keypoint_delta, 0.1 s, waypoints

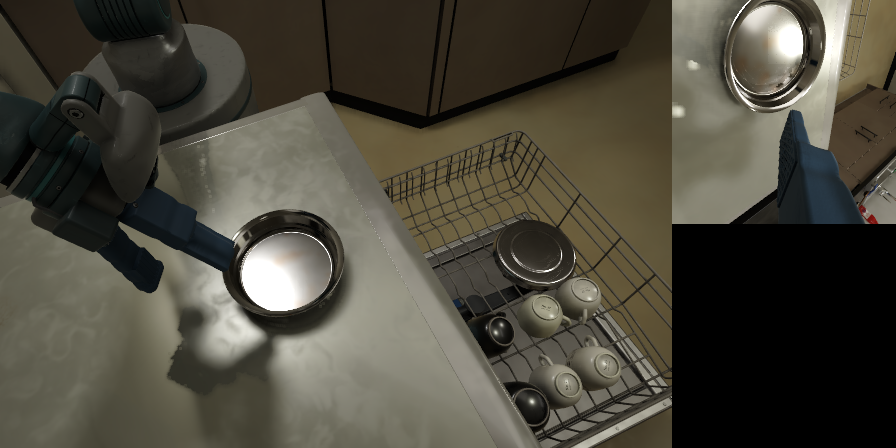R -143 385 230, 62 78 -7, 78 -63 -3, 90. Camera 1142, -5 83 56, 100 7 0

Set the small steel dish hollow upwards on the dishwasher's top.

R487475499508498500504493500
